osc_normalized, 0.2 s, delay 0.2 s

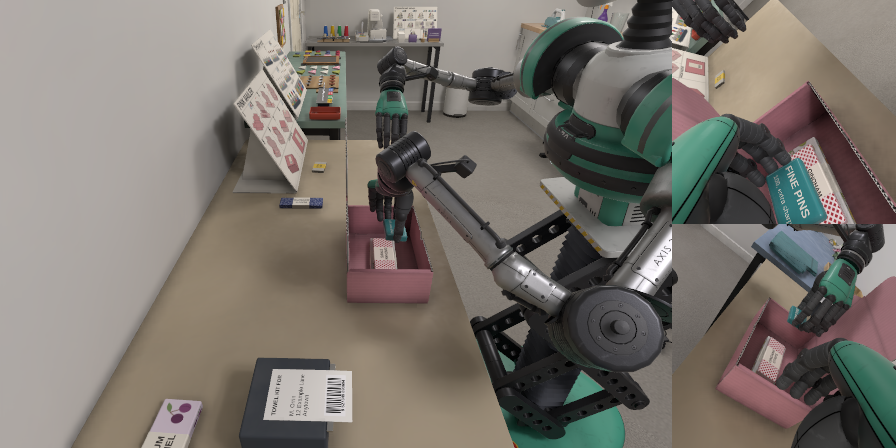R 400 -229 185, 0 18 -98, 4 98 18, 55, tips 15 12 125, 21 82 126, 4 82 125, -12 82 122, -27 84 110. L 429 53 135, -1 -3 -100, -1 100 -3, 55, tips 15 -12 125, 21 -82 125, 4 -82 125, -13 -76 122, -28 -90 109. Base. Camera 532 704 560, 2 -84 -55, -100 -2 0

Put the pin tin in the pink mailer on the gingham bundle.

[0.000, 0.000, 0.000, 0.000, 0.000, 0.000, -0.15, 0.000, 0.000, 0.000, 0.000, 0.000, 0.000, 0.000, 0.000, 0.000, 0.000, 0.000, 0.000, 0.000, 0.000, 0.000, -0.003, -0.019, -0.003, 0.000, 0.000, 0.000, 0.15, 0.000, 0.000, 0.000, 0.000, 0.000, 0.000, 0.000, 0.000, 0.000, 0.000, 0.000, 0.000, 0.000, 0.000, 0.000, 0.000, 0.000, 0.000]
